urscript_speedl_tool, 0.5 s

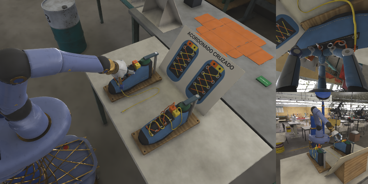R -56 722 693, 37 74 56, -90 14 41, 2, tips 0 -10 133, 9 6 133, -5 3 132. Base. Camera 856, 0 79 61, 100 0 0

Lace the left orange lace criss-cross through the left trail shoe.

speedl(in_tool([0.000, 0.000, 0.000, 0.00, 0.00, 0.00]), a=5)
rq_move(235)
set_thumb([0.000, -0.011, -0.001])
set_index([0.008, 0.004, 0.000])
set_middle([-0.009, 0.005, 0.001])
set_base([0.000, 0.000, 0.000])
